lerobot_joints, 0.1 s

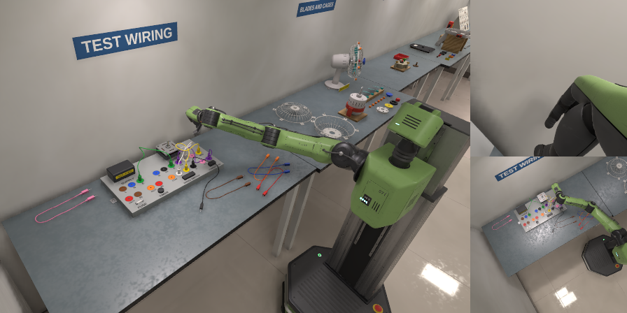R joints 32 72 64 -85 37, 348 -813 159, -35 -43 -83, 21 -90 38, 15, tips 15 26 124, 15 67 125, 7 44 75, -10 40 66. Torso joints 469. Base. Camera 1034 284 957, -53 -60 -61, -79 61 9
{"j1.pos": 31.9, "j2.pos": 72.0, "j3.pos": 64.3, "j4.pos": -85.4, "j5.pos": 37.1, "grip.pos": 15, "thumb_x.pos": 15.3, "thumb_y.pos": 25.8, "thumb_z.pos": 124.4, "index_x.pos": 15.2, "index_y.pos": 67.5, "index_z.pos": 125.4, "middle_x.pos": 6.7, "middle_y.pos": 43.7, "middle_z.pos": 74.5, "ring_x.pos": -10.2, "ring_y.pos": 40.4, "ring_z.pos": 66.2, "t1.pos": 468.8, "forward.pos": 0.0, "left.pos": 0.0, "turn_left.pos": 0.0}

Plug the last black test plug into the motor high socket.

{"j1.pos": 23.4, "j2.pos": 73.5, "j3.pos": 69.3, "j4.pos": -75.3, "j5.pos": 46.7, "grip.pos": 15, "thumb_x.pos": 15.0, "thumb_y.pos": 25.1, "thumb_z.pos": 124.4, "index_x.pos": 15.1, "index_y.pos": 67.1, "index_z.pos": 125.3, "middle_x.pos": 6.6, "middle_y.pos": 43.8, "middle_z.pos": 74.2, "ring_x.pos": -10.2, "ring_y.pos": 40.4, "ring_z.pos": 66.0, "t1.pos": 468.8, "forward.pos": 0.0, "left.pos": 0.0, "turn_left.pos": 0.0}
